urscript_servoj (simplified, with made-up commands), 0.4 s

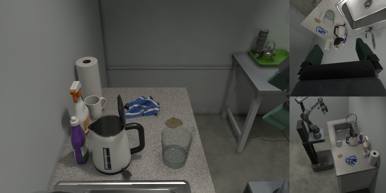R joints -25 -27 96 -26 103 -140, 286 19 520, 28 -34 -90, 42 89 -21, 94. Torso joints 584. Camera 546 368 784, -1 -81 -59, -100 1 0
servoj([-0.4421, -0.4681, 1.6709, -0.4505, 1.7976, -2.4381])
rq_move(0)
set_torso([0.584])

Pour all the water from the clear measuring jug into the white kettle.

servoj([-0.3983, -0.4366, 1.6624, -0.4449, 1.8037, -2.3808])
rq_move(109)
